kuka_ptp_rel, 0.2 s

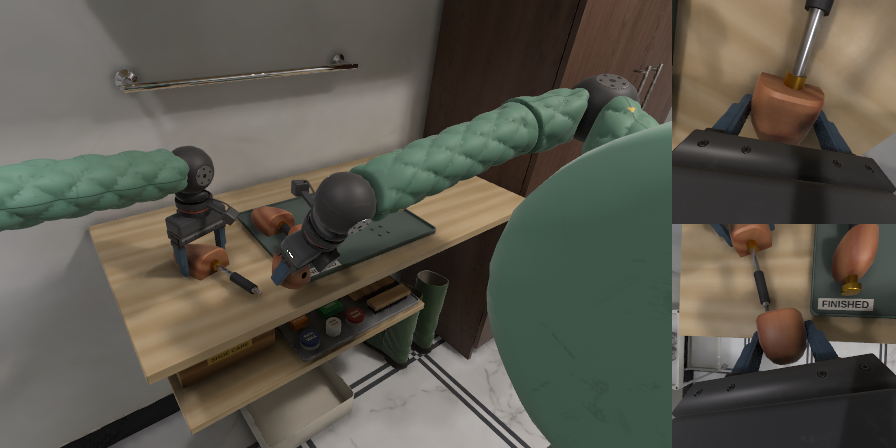R joints 110 34 -102 133 -111 70 80, 612 23 92, 48 23 -85, 42 -91 -1, 56. L joints 106 38 -110 99 100 -78 87, 806 155 14, 1 0 -100, -48 88 0, 83. Torso joints 463. Base. Camera 58 207 546, 77 -37 -52, -41 -91 4

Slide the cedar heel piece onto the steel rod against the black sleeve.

R: PTP_REL {A1 -1.66, A2 -2.34, A3 -0.32, A4 0.18, A5 -2.37, A6 0.45, A7 2.04}
R: GRIP(50.2)
L: GRIP(73.3)
